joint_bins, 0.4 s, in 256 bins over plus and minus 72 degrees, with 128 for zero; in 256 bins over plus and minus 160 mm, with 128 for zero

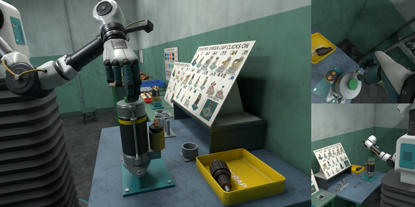R joints 34 25 85 -14 -107 64, 489 -500 267, 0 0 -100, 13 -99 0, 20, tips 16 27 126, 24 63 125, 7 63 125, -10 40 66, -21 40 59. Torso joints 445. Base. Camera 460 -973 361, 18 95 -25, 98 -20 -7

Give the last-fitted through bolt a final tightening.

129 128 129 128 126 127 44 128 129 128 128 128 128 128 128 128 128 128 128 128 128 128 128 128 128 128
